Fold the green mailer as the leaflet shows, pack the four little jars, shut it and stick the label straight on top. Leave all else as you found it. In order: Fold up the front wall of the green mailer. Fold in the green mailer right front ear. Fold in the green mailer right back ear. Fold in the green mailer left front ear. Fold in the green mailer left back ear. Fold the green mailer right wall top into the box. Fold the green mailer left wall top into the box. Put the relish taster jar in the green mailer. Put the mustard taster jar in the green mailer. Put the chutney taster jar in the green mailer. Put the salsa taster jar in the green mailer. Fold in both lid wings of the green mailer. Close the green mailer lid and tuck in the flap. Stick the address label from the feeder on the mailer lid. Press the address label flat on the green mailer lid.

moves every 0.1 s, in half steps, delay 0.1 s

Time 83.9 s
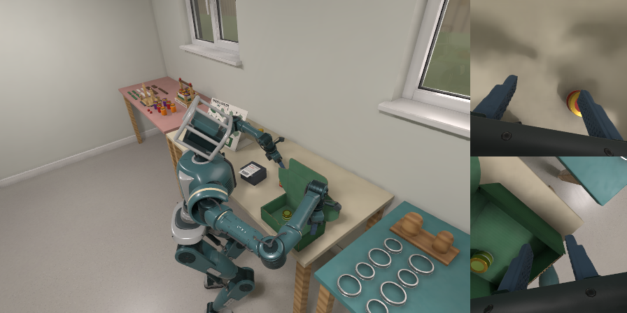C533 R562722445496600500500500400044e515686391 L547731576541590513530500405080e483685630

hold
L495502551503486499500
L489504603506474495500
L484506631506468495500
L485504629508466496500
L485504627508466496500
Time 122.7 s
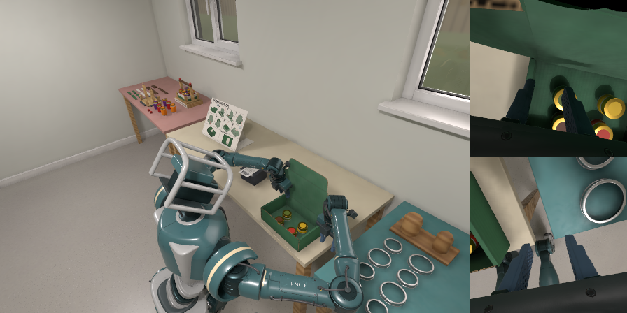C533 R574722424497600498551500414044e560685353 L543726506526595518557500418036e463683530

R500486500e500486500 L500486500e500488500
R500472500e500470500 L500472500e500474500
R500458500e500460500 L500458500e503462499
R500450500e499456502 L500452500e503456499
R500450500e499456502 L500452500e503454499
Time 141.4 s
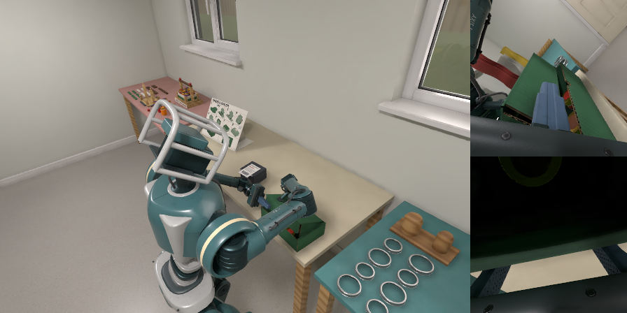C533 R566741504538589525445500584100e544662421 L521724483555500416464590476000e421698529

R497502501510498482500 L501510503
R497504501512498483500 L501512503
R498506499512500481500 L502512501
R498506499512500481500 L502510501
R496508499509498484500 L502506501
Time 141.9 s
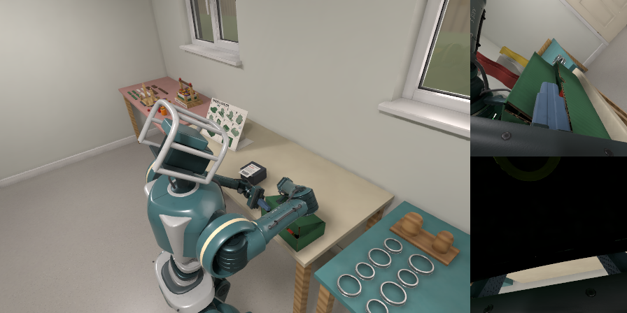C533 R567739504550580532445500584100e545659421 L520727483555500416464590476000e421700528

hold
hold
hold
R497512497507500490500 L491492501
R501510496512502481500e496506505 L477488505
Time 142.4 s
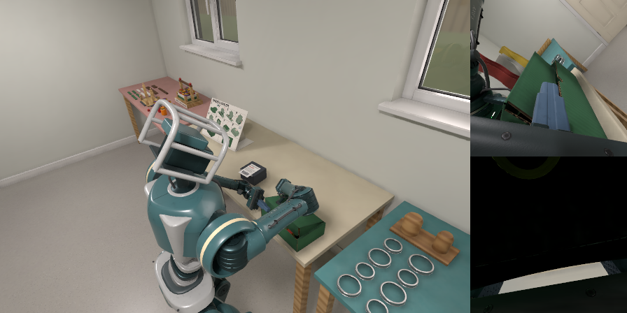C533 R567739505553577535445500584100e545659421 L519728483555500416464590476000e420700528

R505506497517502472500e493506508 L459484531e459474517
R506502500519500466500 L445480560
R508494502522500463500 L436480572
R506494502522500465500 L440484565500500500500
R504498501515498478500 L462490541
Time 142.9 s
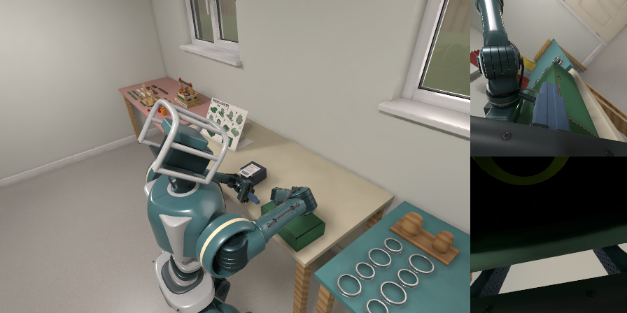C533 R568737505569557544446500584100e544660422 L507724494556500417464590476000e411694532

R502504501507498490500 L486496517
hold
hold
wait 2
L502502501
L502504501
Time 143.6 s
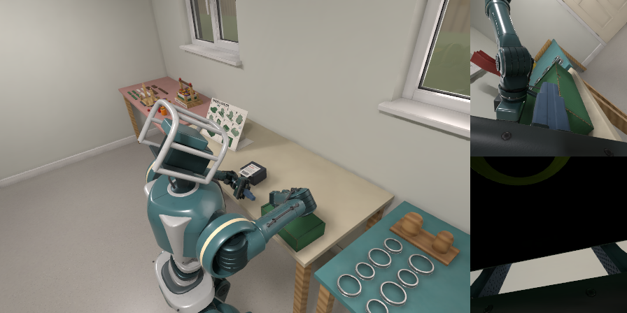C533 R568736505572552547446499584100e543661422 L504723498555500417464590476000e407691532

hold
hold
hold
R497490495497500503500 L491508535508474500510
R492472491489500513500 L482514570515446498514
R481462486481502526500 L472516588520432498500
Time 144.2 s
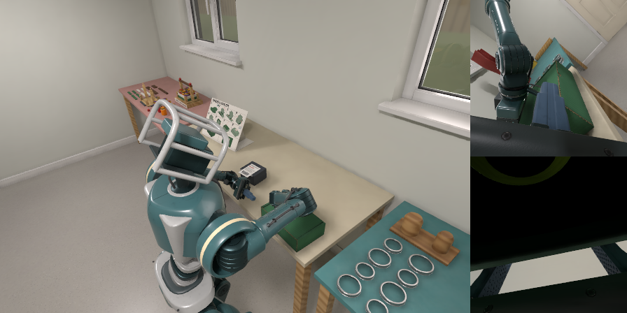C533 R568736505571554546446500584100e544660422 L504724500560501420466591475000e404690532

R468468482475500538500e513444485 L473514586520432498513e444476493
R472468481470500547500 L475516586520432498500e426468481
R481460488467500551500 L475516586520432498507e435482473
R488458492471500545500 L473516586521432498500e440500464
R490464491477500539488 L474516588521432498504
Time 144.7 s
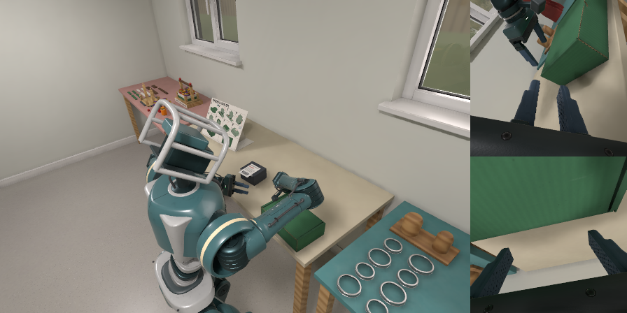C533 R562726501547583529446501584100e547648418 L497727522595509470483596476027e383682528

R494472467478500535500 L475518586520432498500
R493472441478500535485 L472518588520432498500
R491470422475500538500 L472518583520434498500
R489468415472500544500 L472516577518438497500
R491476434477500535500 L475516574518440497500
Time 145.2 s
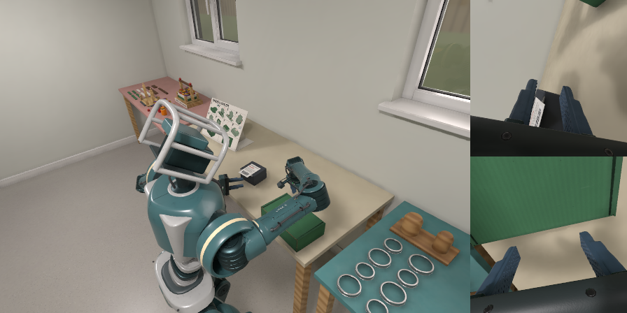C533 R560718490516598510446500584080e551645411 L491731544596508529495599488031e372701504

R495490469488500517500 L477516574517440499500
R498500493 L483516562513448498500
L492510533507470498500
L499502510
hold
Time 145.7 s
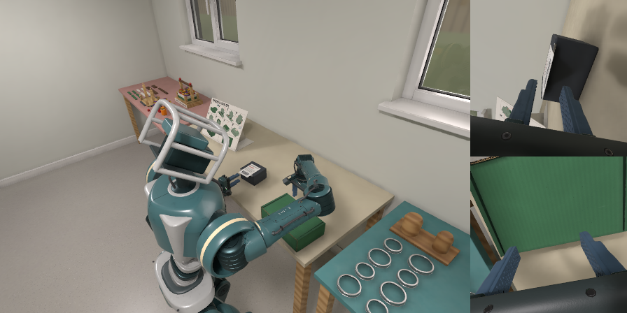C533 R559715481500600500446500584080e553645407 L486735560574500567500600500031e389725472

hold
hold
hold
R501500498
hold
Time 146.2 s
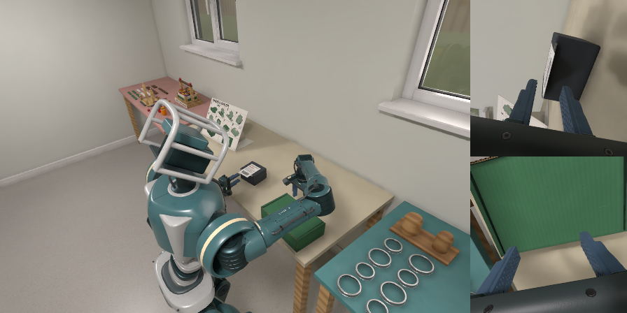C533 R559715481500600500446500584080e553645408 L486734560574500567500600500031e390726471

R503500499
hold
hold
L517500514500500500496
L533500527500500500488
L541500536
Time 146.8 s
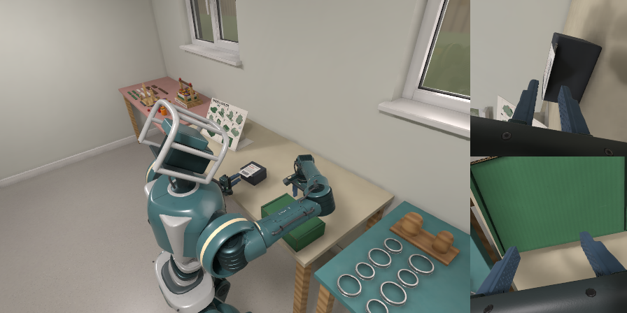C533 R559715481500600500446500584080e553645407 L488734562574500567500600500023e391726472

L538500533
L523500520
L508500507
hold
L500498500500500500480
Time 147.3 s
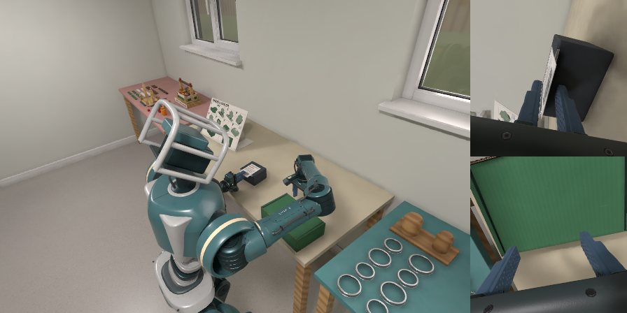C533 R559715481500600500446500584080e553645407 L494734567574500567500600500019e399728478

hold
hold
hold
hold
hold
hold
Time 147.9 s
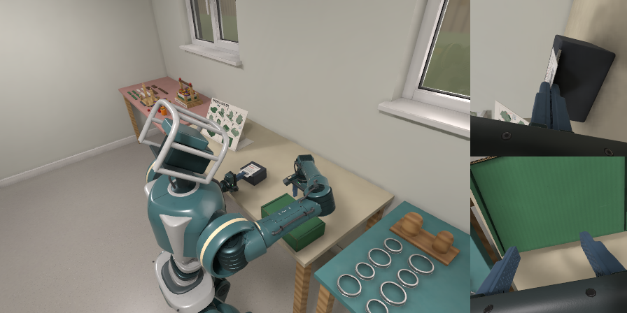C533 R559715481500600500446500584080e553645407 L494734567574499567500600501000e399728478

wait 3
Le496498505
hold
Le494498506
Le491496510
Le489494513
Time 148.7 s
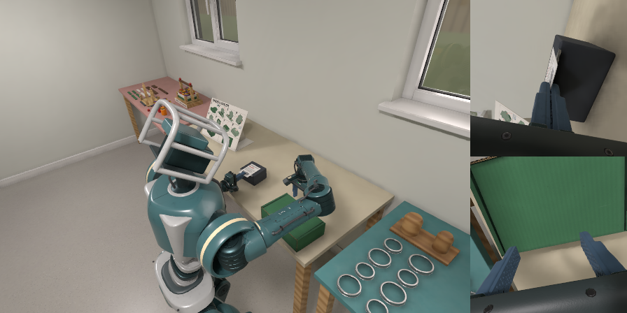C533 R559715481500600500446500584080e553645407 L494734567574499567500600501000e398727479

Le486492519
L499502502e478486531
Le472478544
Le468470555
Le468464563
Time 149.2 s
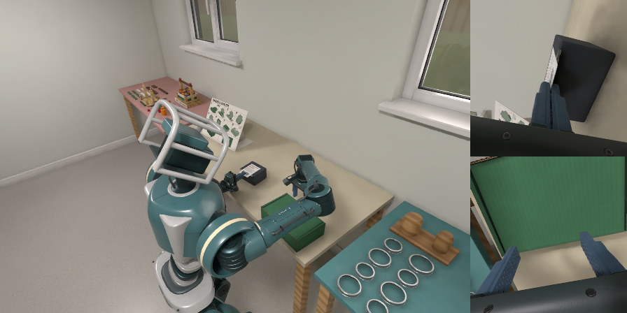C533 R559715481500600500446500584080e553645407 L494734567574500567500600500000e393724486

L499500502e473460567
L499500502500500500500e479456567
Le485454567
L502500501e490454566
Le497454564
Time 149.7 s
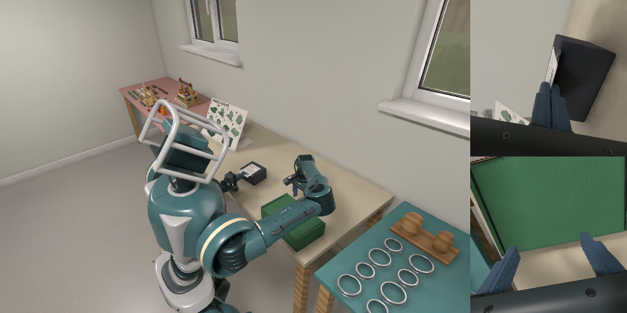C533 R559715481500600500446500584080e553645407 L494734567573500568500600500000e387714502

L502498501e502454559
Le506454554
L504498499500502500500e511456552
Le515458547
Le516460543
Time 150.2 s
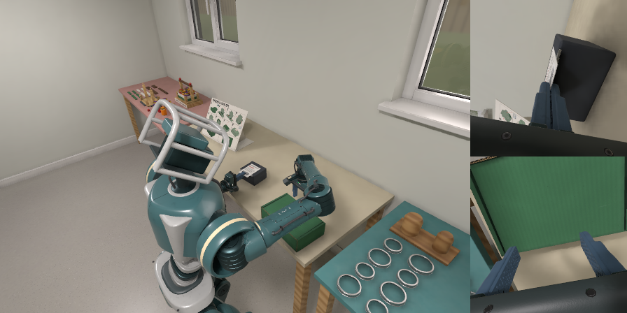C533 R559715481500600500446500584080e553645407 L494734567573500568500600500000e387702517

L501492496e511460537
L478462476e482442530
L454434452e458420527
L458430441501506498500e460426519
L486444437503510497500
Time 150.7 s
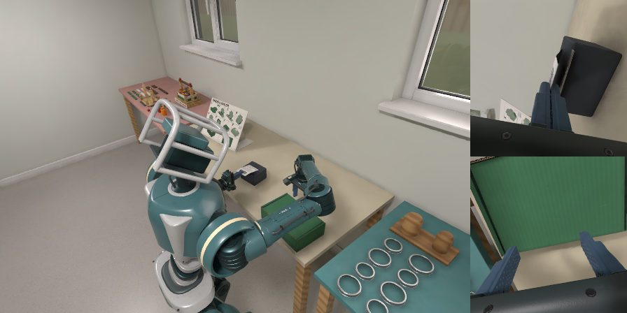C533 R559715481500600500446500584080e554645407 L489728563573500568500600500000e385688526

L525464422504516495500
R500502500 L552476401504524495500
L563482386504528493500
L562484381504528493500
L557486379504526493500
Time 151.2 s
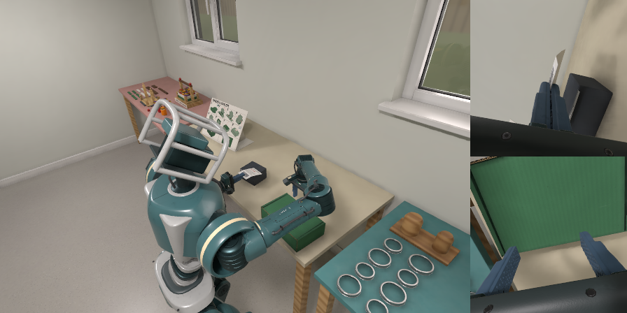C533 R559715481500600500446500584080e553645407 L495719540583496555503600502000e384688526

L553486378504526493500
L547488376504522495500
L541490377503518497500
L539492376503514497500
L536494384501510498500e550562461
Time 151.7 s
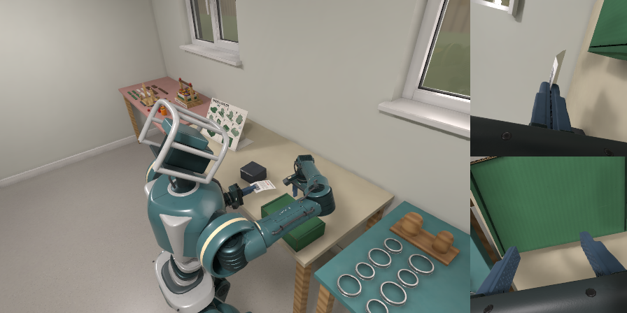C533 R559715481500600500446500584080e553645407 L508716508592490537509600504000e392703519

L533496408e569540486
L529500434499498502500e599504527
L528502450499496502500e622480545
L527504454499496504500e628476538
L537508449498492506500e647480513
